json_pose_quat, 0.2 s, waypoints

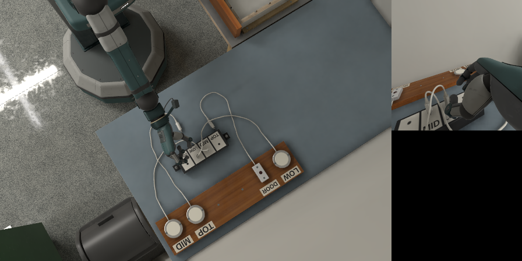R 777 0 77, 68 48 -55, 67 -71 22, 14, tips 16 26 107, 17 66 108, 6 44 74. Camera 898 -62 1394, -13 9 -99, 55 83 0
{"arm": {"position": [0.777, 0.000, 0.077], "rotation": [0.081, -0.799, -0.372, -0.465], "gripper": 0.014, "thumb": [0.016, 0.026, 0.107], "index": [0.017, 0.066, 0.108], "middle": [0.006, 0.044, 0.074]}}

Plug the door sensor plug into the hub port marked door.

{"arm": {"position": [0.773, -0.003, 0.087], "rotation": [0.082, -0.800, -0.371, -0.464], "gripper": 0.013, "thumb": [0.017, 0.027, 0.107], "index": [0.017, 0.067, 0.108]}}
